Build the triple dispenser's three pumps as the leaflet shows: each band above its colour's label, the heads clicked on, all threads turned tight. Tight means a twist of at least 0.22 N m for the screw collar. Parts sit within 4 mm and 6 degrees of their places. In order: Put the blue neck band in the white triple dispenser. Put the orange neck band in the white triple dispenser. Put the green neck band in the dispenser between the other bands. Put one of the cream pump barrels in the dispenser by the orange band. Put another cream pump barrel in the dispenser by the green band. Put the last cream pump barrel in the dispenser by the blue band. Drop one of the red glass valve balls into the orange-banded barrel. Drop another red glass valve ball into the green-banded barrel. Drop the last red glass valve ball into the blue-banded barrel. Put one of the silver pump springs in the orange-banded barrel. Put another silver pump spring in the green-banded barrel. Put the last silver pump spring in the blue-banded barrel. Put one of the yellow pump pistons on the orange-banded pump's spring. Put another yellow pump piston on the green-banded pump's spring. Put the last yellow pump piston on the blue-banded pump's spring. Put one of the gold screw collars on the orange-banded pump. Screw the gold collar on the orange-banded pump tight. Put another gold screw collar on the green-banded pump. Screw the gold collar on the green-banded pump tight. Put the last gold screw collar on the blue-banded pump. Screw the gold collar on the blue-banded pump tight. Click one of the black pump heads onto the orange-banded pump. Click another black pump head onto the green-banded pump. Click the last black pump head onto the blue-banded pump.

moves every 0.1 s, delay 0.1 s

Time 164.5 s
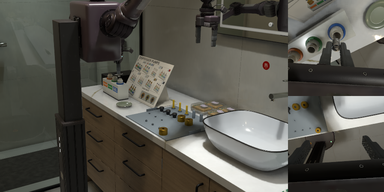C517 R571565665500600500543500410110e517489612 L460645848500600500492500400017e401545816

hold
hold
hold
hold
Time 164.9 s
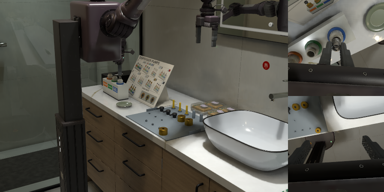C517 R571565665500600500543500410110e517489612 L461645848500600500492500400017e401545816

L500505499
L500511498
L500513498
L500512499
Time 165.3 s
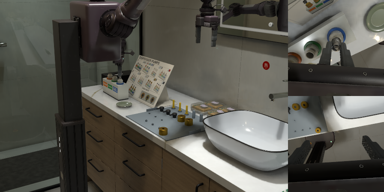C517 R572565665500600500543500410110e517489612 L461649848500600500492500400017e402546816

L500507499
hold
hold
hold
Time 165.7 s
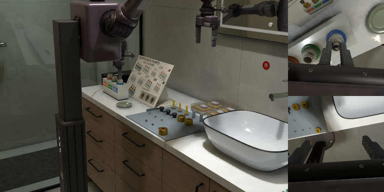C517 R571565665500600500543500410110e517489612 L461651848500600500492500400017e403547816

hold
hold
L500498498
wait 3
L499499499500500500513
hold
